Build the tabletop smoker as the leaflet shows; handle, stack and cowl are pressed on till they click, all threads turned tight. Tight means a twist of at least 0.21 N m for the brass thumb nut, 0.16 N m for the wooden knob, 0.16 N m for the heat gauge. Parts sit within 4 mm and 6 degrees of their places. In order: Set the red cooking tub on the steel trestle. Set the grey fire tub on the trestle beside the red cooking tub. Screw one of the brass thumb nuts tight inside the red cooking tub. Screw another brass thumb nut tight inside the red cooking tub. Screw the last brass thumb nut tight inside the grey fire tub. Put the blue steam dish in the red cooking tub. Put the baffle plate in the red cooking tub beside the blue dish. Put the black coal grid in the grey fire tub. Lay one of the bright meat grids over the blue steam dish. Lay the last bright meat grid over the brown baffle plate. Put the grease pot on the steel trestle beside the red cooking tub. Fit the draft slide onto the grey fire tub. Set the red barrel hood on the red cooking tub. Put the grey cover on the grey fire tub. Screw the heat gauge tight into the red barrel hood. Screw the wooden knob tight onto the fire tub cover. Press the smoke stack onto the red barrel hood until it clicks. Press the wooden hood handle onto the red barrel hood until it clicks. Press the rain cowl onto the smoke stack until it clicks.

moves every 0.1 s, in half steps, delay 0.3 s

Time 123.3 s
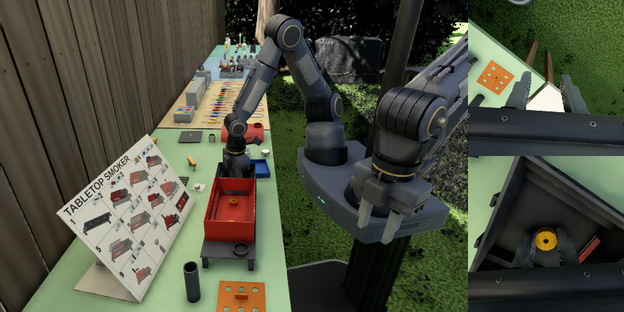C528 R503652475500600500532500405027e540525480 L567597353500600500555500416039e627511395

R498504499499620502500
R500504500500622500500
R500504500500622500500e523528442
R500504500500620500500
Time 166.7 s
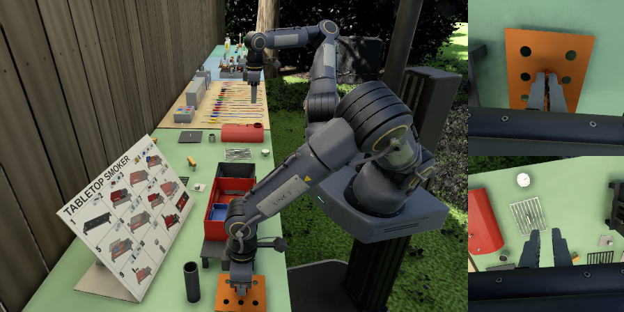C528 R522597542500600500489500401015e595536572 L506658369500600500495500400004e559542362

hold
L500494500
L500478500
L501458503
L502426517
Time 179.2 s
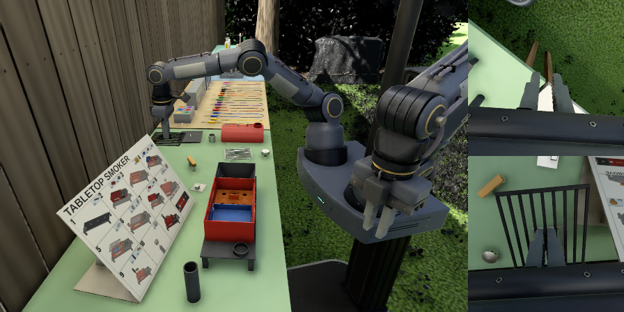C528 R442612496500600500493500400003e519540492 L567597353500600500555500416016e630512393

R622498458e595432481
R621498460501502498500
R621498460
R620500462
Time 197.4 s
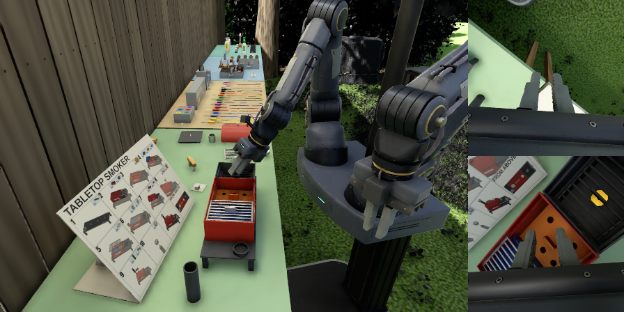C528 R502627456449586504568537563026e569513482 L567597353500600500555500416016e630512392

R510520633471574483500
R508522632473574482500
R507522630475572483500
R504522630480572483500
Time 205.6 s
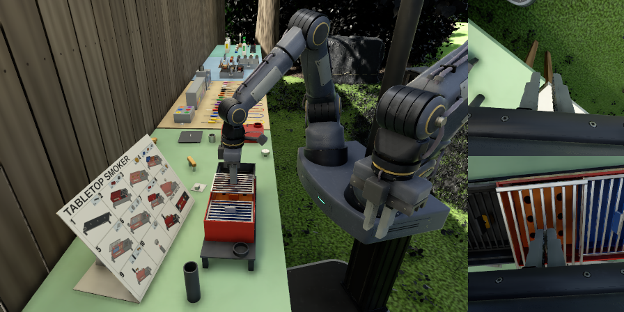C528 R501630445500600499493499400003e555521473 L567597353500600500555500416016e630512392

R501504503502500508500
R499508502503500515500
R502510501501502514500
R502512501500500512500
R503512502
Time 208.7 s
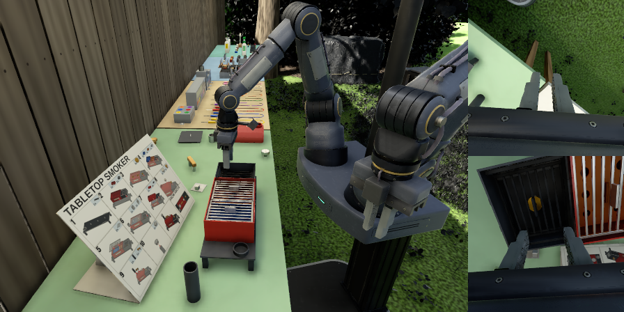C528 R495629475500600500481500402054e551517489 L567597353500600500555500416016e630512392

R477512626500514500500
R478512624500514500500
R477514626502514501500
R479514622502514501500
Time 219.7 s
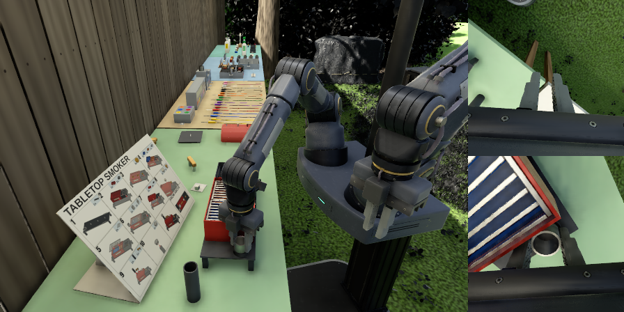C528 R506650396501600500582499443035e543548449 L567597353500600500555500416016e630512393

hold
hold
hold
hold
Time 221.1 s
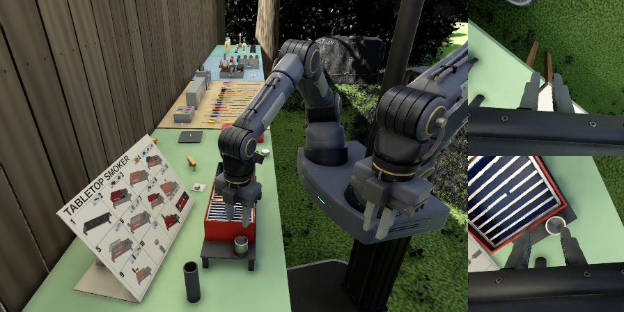C528 R503629403501600502584501445034e546536458 L567597353500600500555500416016e630512392

R448492620508490498500
R449502618506490497500
R450508617506490497500e477496542
R449510618508490498500
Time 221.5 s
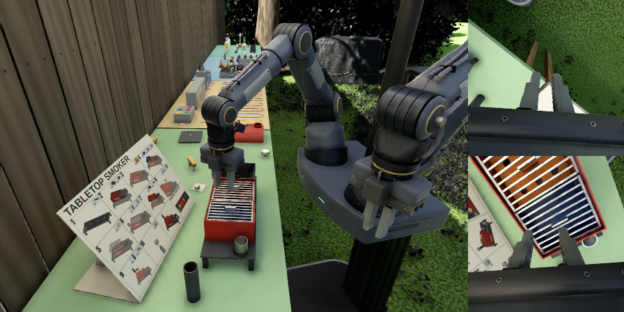C528 R493620426502600507587501451034e542528472 L567597353500600500555500416016e630512392

R451514615508490498500
R451518615506490497500
R449530614506490497500
R452546609506490497500
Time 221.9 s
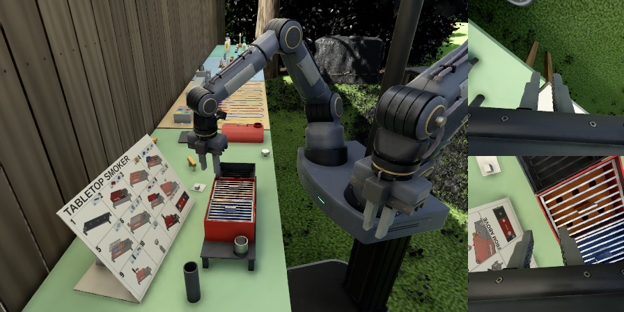C528 R481621451504599512591501459034e537526482 L567597353500600500555500416016e630512392

R459566594505492499500
R465586579505494499500
R476598556503496499500
R488602532500496500500
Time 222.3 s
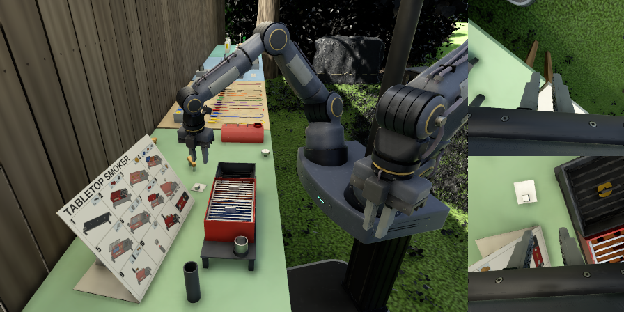C528 R471628475506598517594501466034e529530491 L567597353500600500555500416016e630512392

R496588514500498500500
R500560504
R502532501
hold
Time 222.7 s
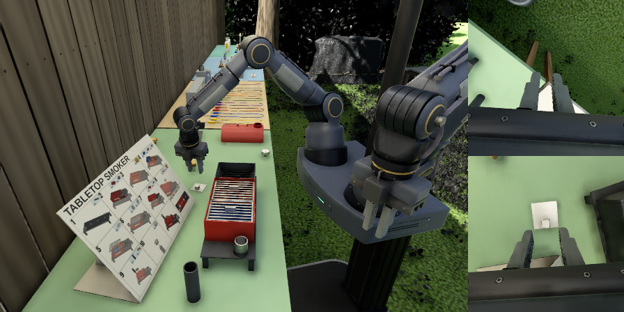C528 R465649488506598519595500469034e519541493 L567597353500600500555500416016e630512393

hold
hold
hold
hold
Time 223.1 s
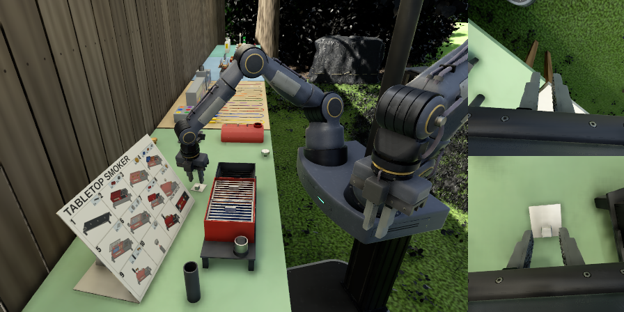C528 R465658489506598519595500469034e515546492 L567597353500600500555500416016e630512393

R501498498
hold
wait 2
R502514501
R502530501
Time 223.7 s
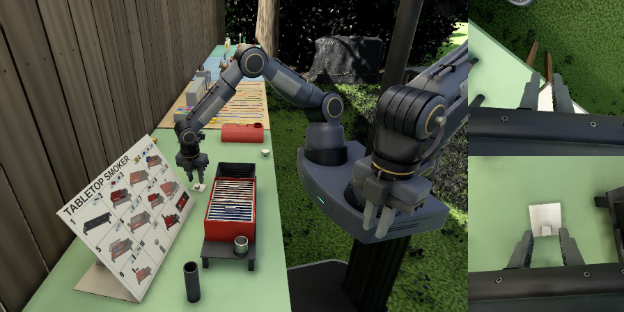C528 R465658488506598519595500469034e515546492 L567597353500600500555500416016e630512393

R501536503
R501532503502498501500e490522485
R502520501
R503506499500500500500
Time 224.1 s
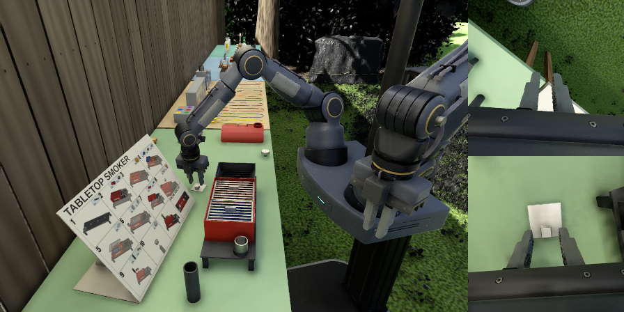C528 R465661488506598519595500469034e514548491 L567597353500600500555500416016e630512393

hold
R502498501500500500473
R502498501
hold
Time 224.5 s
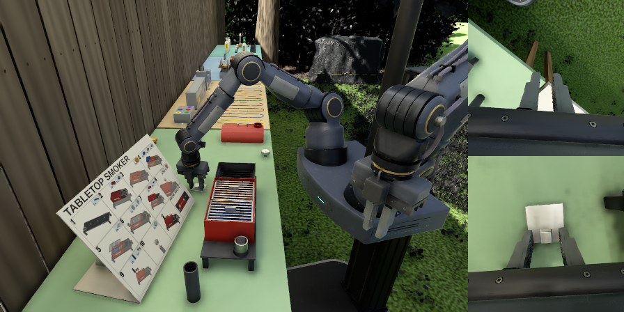C528 R465666488506598520595500470034e513551489 L567597353500600500555500416016e630512393

hold
hold
hold
R502496501
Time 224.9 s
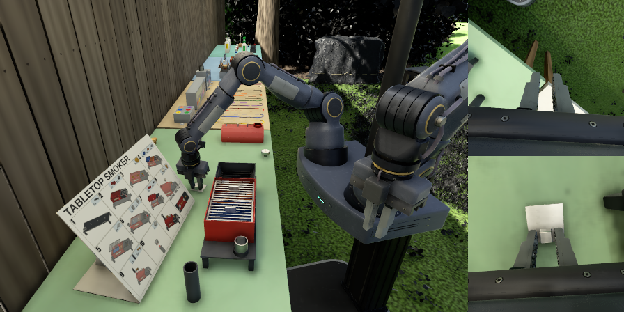C528 R465666488506598520595500470016e513551489 L567597353500600500555500416016e630512393

R502488501
R502476501
R502456501
R502444501
R502450501
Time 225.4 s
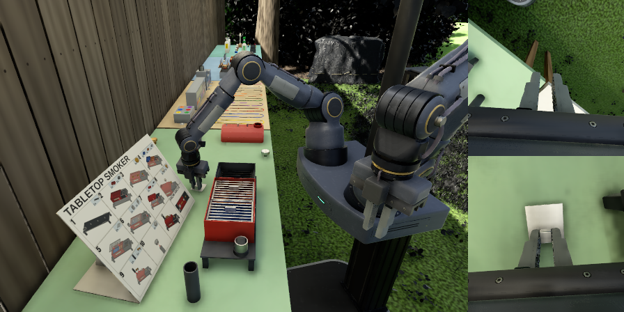C528 R465665488506598520595500470015e513550490 L567597353500600500555500416016e630512393

R502468501
R501484503
R501494503
hold
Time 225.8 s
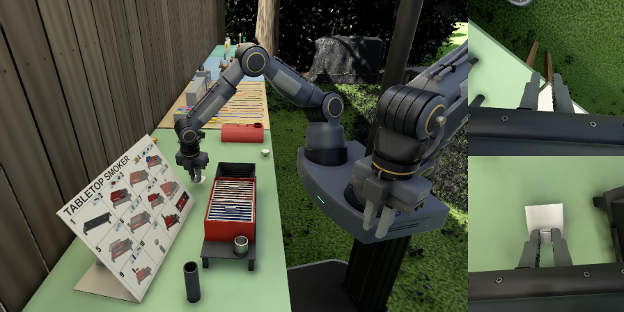C528 R465655488506598520595501470015e517544491 L567597353500600500555500416016e630512393

R502498501
R502496501497500501500
R509484501493500500500
R515466502486498501500
R527436502470496503500
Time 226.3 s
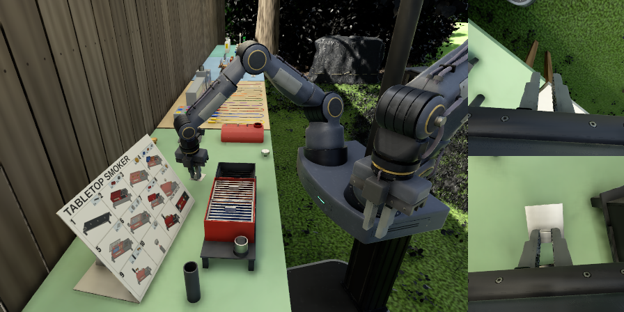C528 R465653488506598520595500470015e517543492 L567597353500600500555500416016e630512392

R539410505459496503500
R548390505449494505500
R553386505440492507500
R559390507434492510500
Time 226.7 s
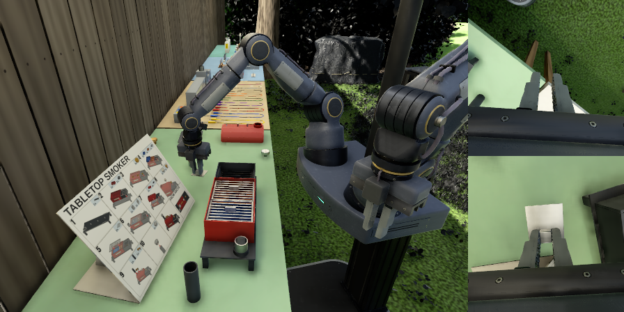C528 R468646488505600508596498471015e522535500 L567597353500600500555500416016e630512393

R566402506429492509500e592468600
R568428507426490512500e576484580
R568460507425490514500
R567502509424492515500
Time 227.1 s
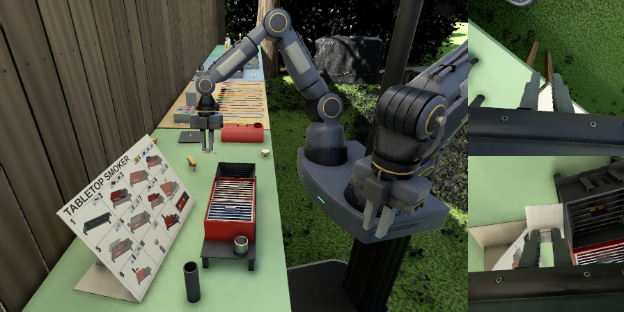C528 R479623489499594467597493478015e540522527 L567597353500600500555500416016e630512392

R563538512426494515500
R559558514432496513500
R552562514441498514500
R536554510462500510500
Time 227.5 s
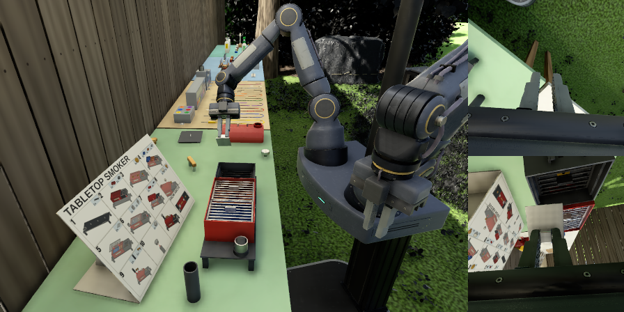C528 R493614491495562422599494489015e551521542 L567597353500600500555500417016e630512392

R517540503485500505500
R507520500496500502500
hold
hold
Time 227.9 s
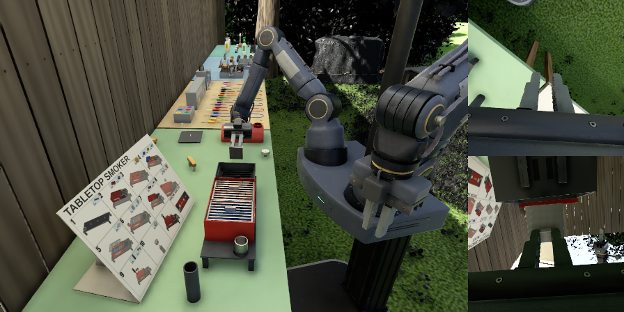C528 R504627494492524403600499491015e538540558 L567597354500600500555500416016e630512392

hold
R502500497502498501500
R501502494
R502508492
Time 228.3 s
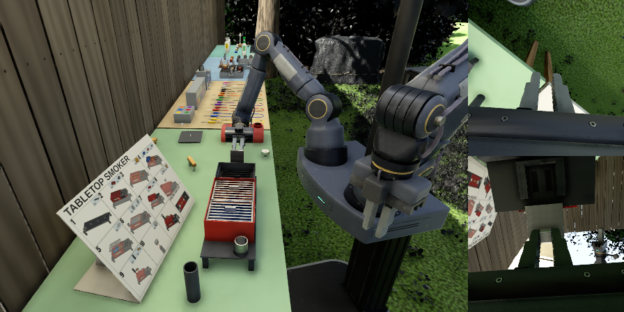C528 R504629494491522403600500491015e536543559 L567597354500600500555500416016e630512392

R501518494
R502522497
R502522501
R502522501
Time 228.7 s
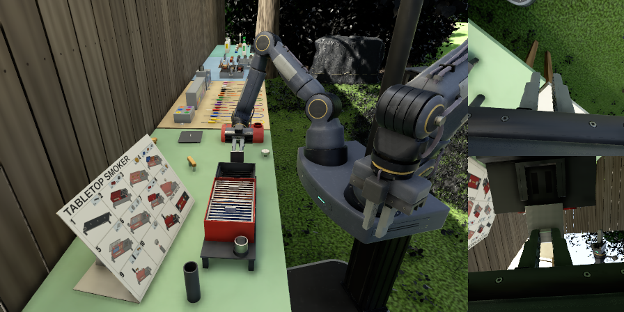C528 R504630493492523403600500492015e535544559 L567597353500600500555500416016e630512392

R502522501
R503522499
R503522499
R500520500
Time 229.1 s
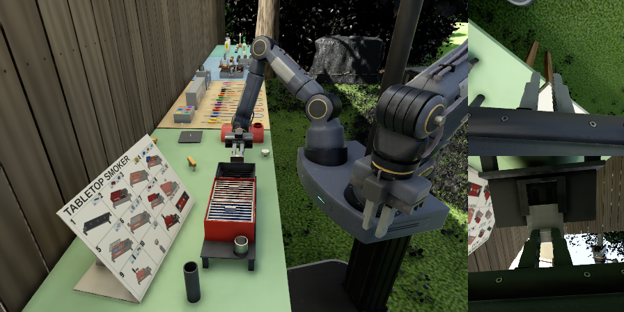C528 R504635492492523403600500492015e533548560 L567597354500600500555500416016e630512392

R500518500
R503510499
hold
hold
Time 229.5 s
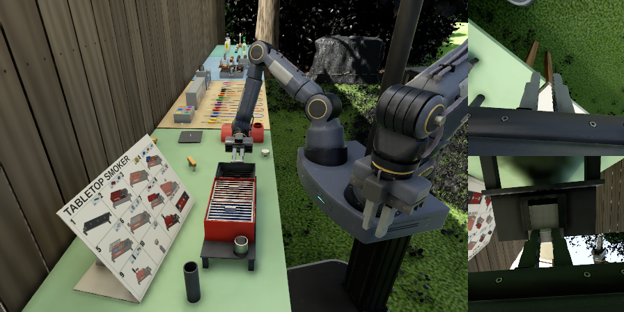C528 R504640492492523403600500492015e530553562 L567597354500600500555500416016e630512392

R502486501
R502472501
R503458499
R503452499e519456483
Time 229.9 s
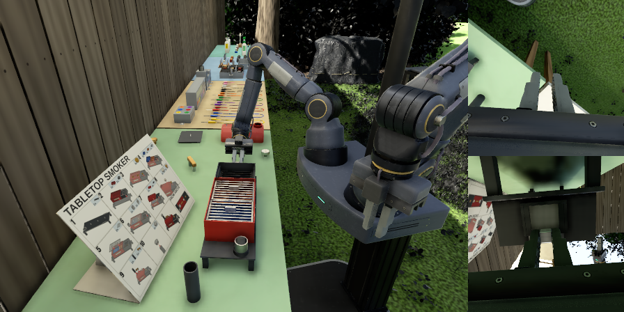C528 R504642492492523403600500492015e530554562 L567597354500600500555500416016e630512392

R503454499
R501464498
R501480498500500500500
R502492501
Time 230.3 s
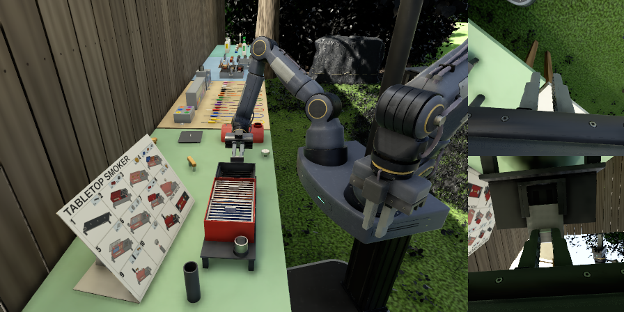C528 R504634492492523403600500492015e533547560 L567597354500600500555500416016e630512392

hold
hold
R503500499502500501500
R503504499504500500500
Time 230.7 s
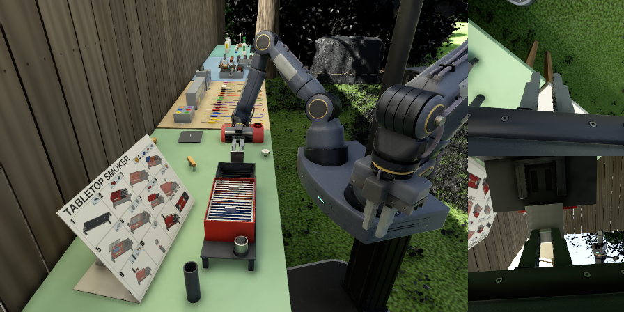C528 R504629492492523403600500492015e536543558 L567597354500600500555500416016e630512392

R502512501
R502518501503500499500
R502522501
R503524499
